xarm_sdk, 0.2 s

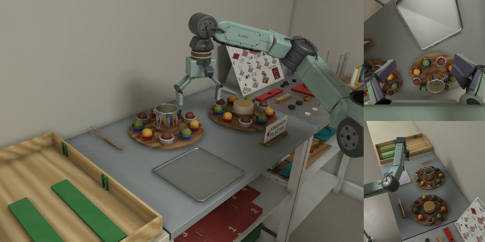R 696 156 1024, 0 0 -100, 47 88 0, 120. Base. Camera 44 891 1445, 63 -63 -45, -70 -71 2
arm.set_servo_cartesian([696.3, 155.9, 1023.7, 179.9, -0.2, 152.2])
arm.set_gripper_position(849)
base.move(0.0, 0.0, 0.0)

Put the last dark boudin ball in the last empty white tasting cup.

finish()
